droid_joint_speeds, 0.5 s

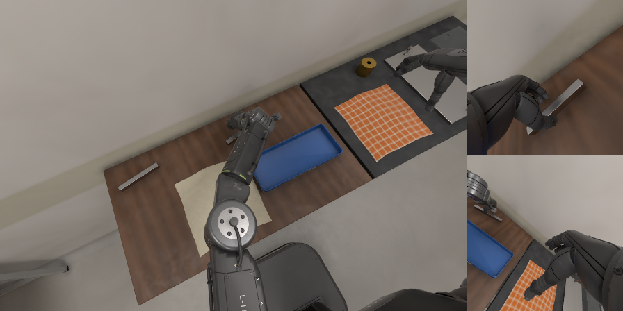R joints 1 115 20 115 102 -66 34, 452 -346 329, 0 0 -100, 100 0 0, 81, tips 13 -10 103, 18 89 104, 3 90 105, -11 90 102, -24 88 86. L joints 85 -9 -107 38 64 -59 71, 683 -47 34, -1 0 -100, -98 -18 1, 33, tips 12 -16 104, 18 -62 105, 3 -62 105, -10 -63 102, -23 -65 92. Torso joints 675. Base. Camera 331 117 720, 36 -12 -92, -43 -90 -5

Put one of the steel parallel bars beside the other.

[0.00, 0.00, 0.00, 0.00, 0.00, 0.00, 0.00, 0.00, 0.000, 0.000, 0.000, 0.000, 0.000, 0.000, 0.000, 0.000, 0.000, 0.000, 0.000, 0.000, 0.000, 0.000, 0.000, -0.10, -0.02, 0.14, -0.08, -0.16, 0.00, -0.04, 0.60, 0.000, -0.002, 0.000, 0.000, 0.003, 0.000, 0.000, 0.000, 0.000, 0.000, 0.003, 0.000, 0.000, 0.000, 0.000, 0.000, 0.000, 0.000, 0.000]
